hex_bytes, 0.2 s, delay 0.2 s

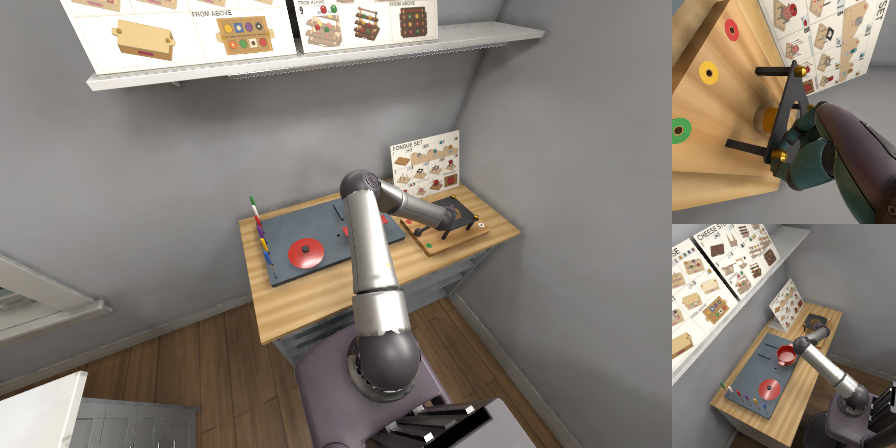R 474 712 606, 68 73 0, -5 4 100, 4, tips 15 33 124, 16 60 125, 7 45 63, -10 43 56, -22 42 51. Base. Camera 832, 0 76 65, 100 0 0

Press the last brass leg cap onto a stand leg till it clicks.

7FC806806800800800FFF81781E7F18067E17F5800800800800800800800800800800800800
